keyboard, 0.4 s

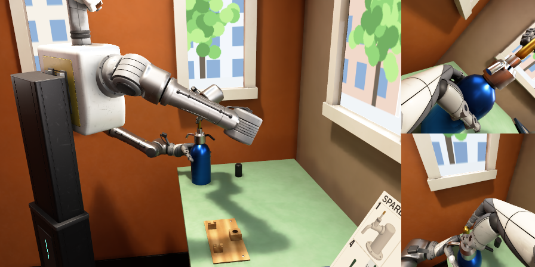R -17 490 1649, -51 79 34, 55 -1 84, 5, tips 16 34 134, 17 63 135, 7 49 67, -11 47 60. L -20 670 1651, 63 17 -75, -77 0 -64, 90, tips 9 5 134, 25 -101 136, 6 -102 136, -11 -103 131. Base. Camera 1564, -1 32 95, 100 3 0

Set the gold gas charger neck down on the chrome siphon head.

R> f9 x5 L> f1 x15
